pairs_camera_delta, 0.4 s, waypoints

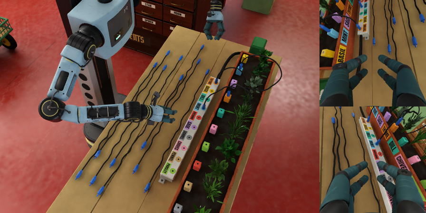R 49 35 1328, 72 8 69, 65 27 -71, 20, tips 18 -18 131, 19 18 131, -19 18 131, -19 -18 131. L 289 -372 1599, -4 98 22, -84 -15 52, 23, tips 19 19 131, 19 -20 131, -19 -20 131, -19 20 131. Base. Camera 1202, 0 -59 -81

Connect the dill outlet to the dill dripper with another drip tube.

R: position x=-58 y=+43 z=-9 rotation rx=-13.1 ry=-22.0 rz=+11.6 grip=+1 thumb thumb_x=+0 thumb_y=+0 thumb_z=+0 index index_x=+0 index_y=+1 index_z=+1 middle middle_x=+0 middle_y=+0 middle_z=+0 ring ring_x=+0 ring_y=+0 ring_z=+0 | L: position x=-27 y=+3 z=+37 rotation rx=+21.8 ry=-1.7 rz=-2.8 grip=-1 thumb thumb_x=+0 thumb_y=+0 thumb_z=+0 index index_x=+0 index_y=+0 index_z=+0 middle middle_x=+0 middle_y=+0 middle_z=+0 ring ring_x=+0 ring_y=+0 ring_z=+0 | base forward=+0 left=+0 turn_left=+0.0
